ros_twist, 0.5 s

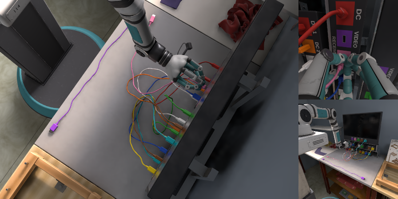R 752 132 143, 99 -2 -16, 9 -78 62, 3, tips 0 -16 144, 2 -6 138, 7 4 142, -4 2 139, -18 4 143. Base. Camera 748 -245 1274, -11 19 -98, 85 53 1

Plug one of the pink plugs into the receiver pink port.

twist: {linear: {x: 0.003, y: 0.000, z: 0.000}, angular: {x: 0.04, y: 0.00, z: -0.01}}
gripper: {position: 0.000}
thumb: {thumb_x: 0.000, thumb_y: 0.000, thumb_z: 0.000}
index: {index_x: 0.000, index_y: 0.000, index_z: 0.000}
middle: {middle_x: 0.000, middle_y: 0.000, middle_z: 0.000}
ring: {ring_x: 0.000, ring_y: 0.000, ring_z: 0.000}
little: {little_x: 0.000, little_y: 0.000, little_z: 0.000}
cmd_vel: {linear: {x: 0.000, y: 0.000}, angular: {z: 0.000}}
